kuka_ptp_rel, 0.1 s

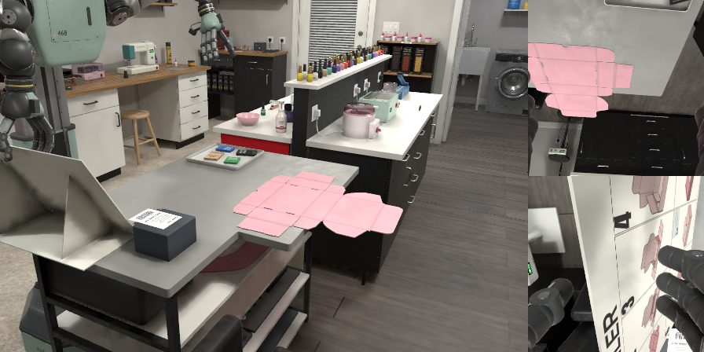R joints 125 74 -135 118 -79 -2 40, 409 -443 251, 0 -10 -99, -1 99 -10, 67, tips 0 -45 145, 23 41 146, 0 40 147, -23 41 147. L joints 133 60 -117 123 -77 4 62, 524 298 426, 38 0 -92, 0 100 0, 126, tips 0 76 145, 23 -74 147, 0 -74 147, -23 -74 147. Torso joints 866. Base. Camera 1394 -1099 588, -42 84 -36, 89 45 1

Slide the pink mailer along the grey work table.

R: PTP_REL {A1 0.15, A2 0.06, A3 0.10, A4 0.07, A5 -0.22, A6 0.10, A7 0.01}
R: GRIP(65.9)
